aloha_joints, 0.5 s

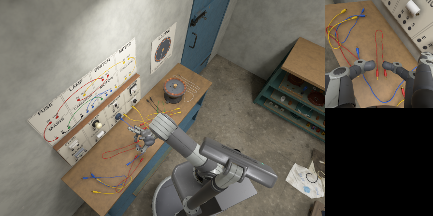R joints -51 44 -33 136 -41 -69 114, 452 293 967, 21 66 -72, 97 -9 21, 16, tips 0 -21 157, 30 115 165, 0 19 161, -30 123 159. Torso joints 884. Base. Camera -116 444 2381, 46 -26 -85, -39 -92 7
[-0.885, 0.766, -0.583, 2.374, -0.716, -1.206, 1.991, 0.11, 0.000, -0.021, 0.157, 0.030, 0.115, 0.165, 0.000, 0.019, 0.161, -0.030, 0.123, 0.159, 0.884, 0.000, 0.000, 0.000]

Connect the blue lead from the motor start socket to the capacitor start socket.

[-0.749, 0.897, -0.500, 2.288, -0.865, -1.448, 1.940, 0.11, 0.000, -0.021, 0.157, 0.030, 0.123, 0.159, 0.000, 0.018, 0.161, -0.030, 0.125, 0.156, 0.884, 0.000, 0.000, 0.000]
